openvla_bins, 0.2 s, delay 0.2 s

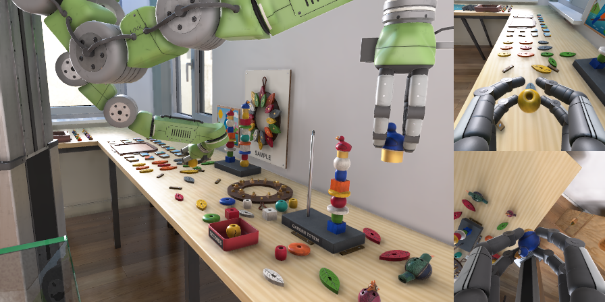R 230 -17 466, -1 98 22, -42 19 -89, 17, tips 18 -15 144, 18 18 145, -18 12 144, -18 -17 145. L -138 28 1342, -40 32 86, 89 -9 44, 16, tips 18 17 144, 18 -15 143, -18 -25 146, -18 25 146. Base. Camera 1191, 1 -98 -22

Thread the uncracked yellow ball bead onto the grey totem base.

128 128 128 128 128 128 3 128 128 128 128 128 128 128 128 128 128 128 128 153 121 102 129 153 134 31 128 128 128 128 128 128 128 128 128 128 128 128 128 128 128
